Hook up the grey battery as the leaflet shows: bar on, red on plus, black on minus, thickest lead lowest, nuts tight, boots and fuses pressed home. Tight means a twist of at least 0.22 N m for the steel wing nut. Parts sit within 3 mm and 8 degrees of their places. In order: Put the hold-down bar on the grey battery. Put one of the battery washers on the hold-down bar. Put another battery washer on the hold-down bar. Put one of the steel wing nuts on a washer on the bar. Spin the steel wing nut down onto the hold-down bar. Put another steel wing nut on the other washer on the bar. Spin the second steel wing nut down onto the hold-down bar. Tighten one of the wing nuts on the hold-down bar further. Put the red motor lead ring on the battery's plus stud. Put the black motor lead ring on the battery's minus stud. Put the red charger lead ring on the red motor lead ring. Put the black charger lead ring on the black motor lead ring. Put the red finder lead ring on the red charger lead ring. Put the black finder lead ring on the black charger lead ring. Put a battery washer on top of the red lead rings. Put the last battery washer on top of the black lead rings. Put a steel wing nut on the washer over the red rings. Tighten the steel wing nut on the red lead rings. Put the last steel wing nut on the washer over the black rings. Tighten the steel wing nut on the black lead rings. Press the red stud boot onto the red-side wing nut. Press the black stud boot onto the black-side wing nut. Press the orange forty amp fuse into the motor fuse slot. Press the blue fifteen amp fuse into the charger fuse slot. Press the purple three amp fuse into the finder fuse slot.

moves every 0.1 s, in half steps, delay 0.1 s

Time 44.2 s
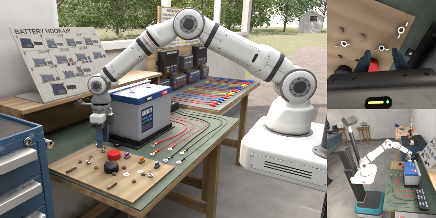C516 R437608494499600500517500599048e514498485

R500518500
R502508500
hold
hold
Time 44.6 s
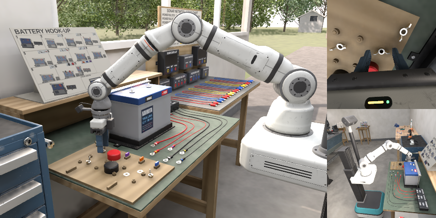C516 R437612494499600500517500599048e513500486

hold
R500500500500500500483
hold
hold
hold
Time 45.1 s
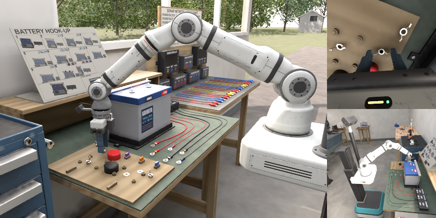C516 R437612494499600500517500599038e513500486

hold
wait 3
R500478500
R500452502
R500416512500498500500
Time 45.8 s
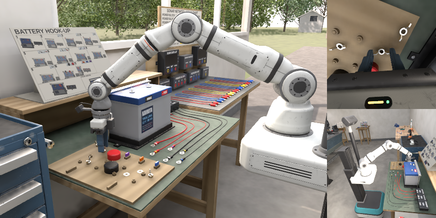C516 R437610494499600500517500599037e514499486

R499390522
R499376534
R501374540
R499374546500498498500
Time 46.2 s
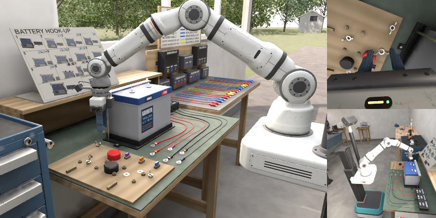C516 R437588499499600500516500599037e520488487

R499376550
R498382558500498500500
R500394566500498500500
R500420572
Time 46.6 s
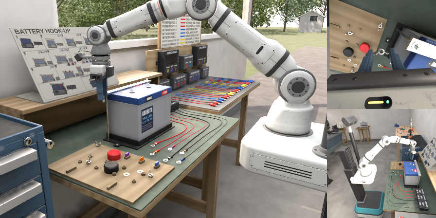C516 R437562510500600500515500599037e526481491

R498452572
R498494558
R499522540500498500500
R499532520
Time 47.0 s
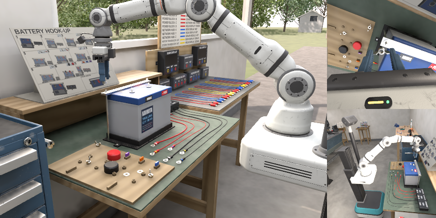C516 R437551525500600499514501599037e525484499

R500526506
R502514500
hold
hold
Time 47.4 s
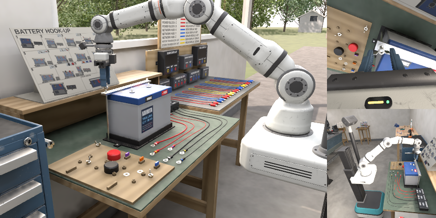C516 R437556527500600500513500599037e525485500

hold
R500500500
R500504500
R500508500
R500510498
R500510498
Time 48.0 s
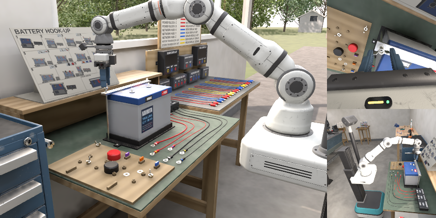C516 R437557527500600500513500599037e525485500

R502508500
R502506500
hold
hold
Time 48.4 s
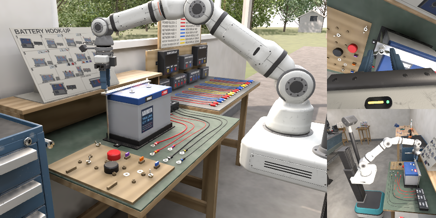C516 R437558527499600500513500599037e525485500

R500502500500546500500
R500500500500592500500
R500500500500608500500
R500500500500608500500
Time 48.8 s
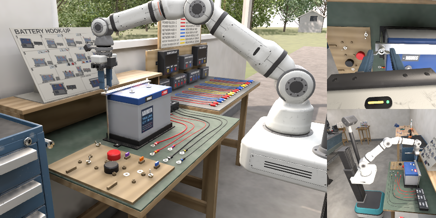C516 R437558527499600500554500584037e525485500

R500500500500610500500
R500500500498610500500
R500500500498610500500
R498500500500610500500
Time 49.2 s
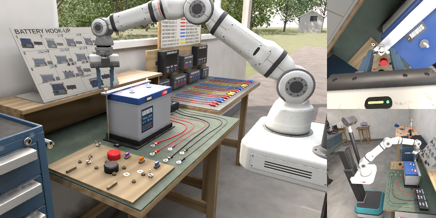C516 R437558527499600500598501519037e525485500

R498500500500610500500
R498500500500602500510
R498500500500564500508
R498500500500524500500
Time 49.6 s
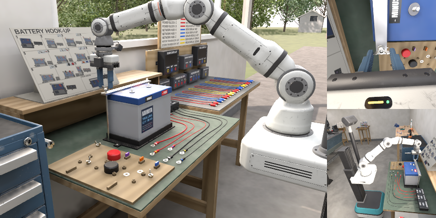C516 R437558527500600500583500444046e525485500

hold
hold
hold
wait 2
R508500512
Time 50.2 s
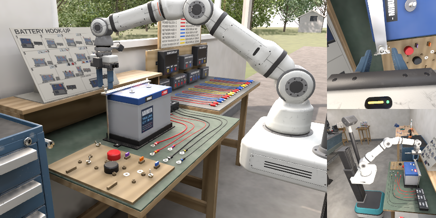C516 R437559527500600500582500442045e524485500

R519500521
R540500511
R554498492500498500500
R551496466500488500500
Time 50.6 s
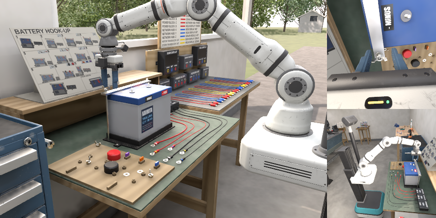C516 R443559529500600500582500443045e528482500

R534498449500478500500
R496500448500474500500
R463500463500472500500
R444502496500472500500
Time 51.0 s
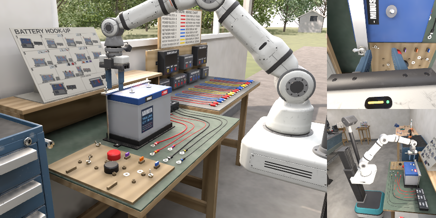C516 R445559519499600500591501459045e531476495

R447502532500472500500
R476502559500472500500
R512502566500472500500
R547498547500472502500
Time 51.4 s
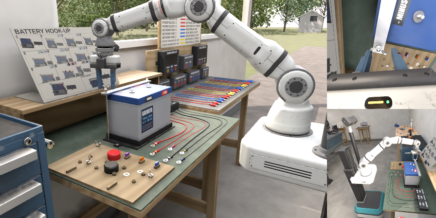C516 R440559529500600500598500479045e527483500

R564498512500472500500
R551498472500472500500
R523498451500472500500
R481500451500472498500
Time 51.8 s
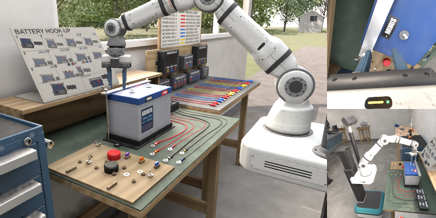C516 R449559526499600500600501500045e534474498

R451500469500472498500
R440502508500472500500
R451502541500472500500
R486502564500472500500
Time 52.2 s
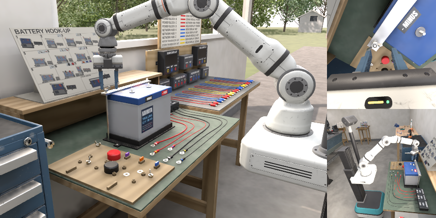C516 R439559526500600500598500521045e526483499

R522500565500472500500
R551498534500474500500
R558498496500474502500
R539498463500472500500
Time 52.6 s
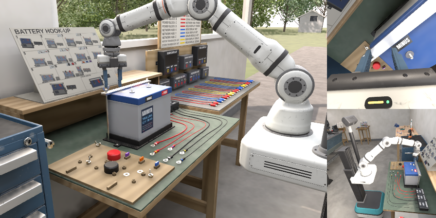C516 R446559534499600500592501540045e531478502

R508498444500472498500
R467500453500472498500
R441502480500472500500
R439502520498472500500
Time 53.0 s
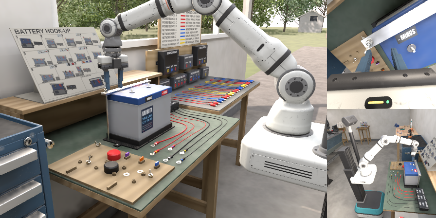C516 R442559526500600500581500558045e528480499

R456502551500472500500
R494502564500472502500
R532500553500472502500
R553498520500474500500
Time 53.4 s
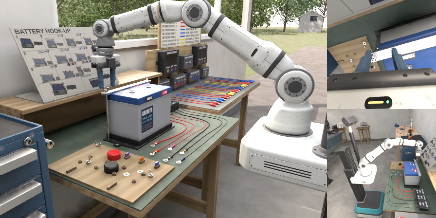C516 R438560535500600499569501573046e524488503

R552498486500474500500
R523498453500472500500
R490498442502472500500
R453500461500472500500
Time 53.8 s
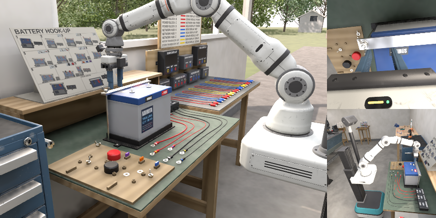C516 R445559531499600500553501585044e531479502

R434502488500472500500
R441502528500472500500
R466502557500472500500
R508502560500472500500
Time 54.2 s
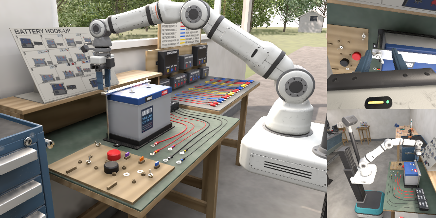C516 R434560532500600500533500594045e523489501

R541500543500472502500
R554498506500474502500
R547498467500474500500
R512498444502472500500
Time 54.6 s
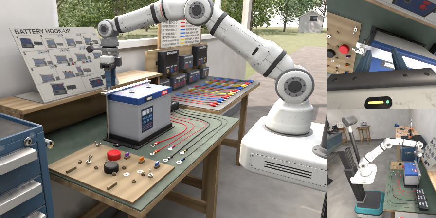C516 R443560536499600499511501599045e528483504

R474500441500474500500
R451500469500484498500
R444500500
R460502511
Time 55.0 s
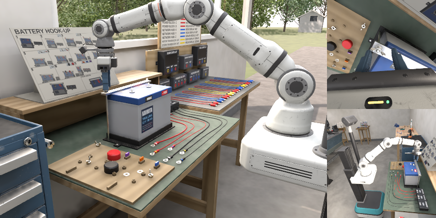C516 R435560529500600500498500600045e522489501

hold
R500498502500500502500
hold
hold
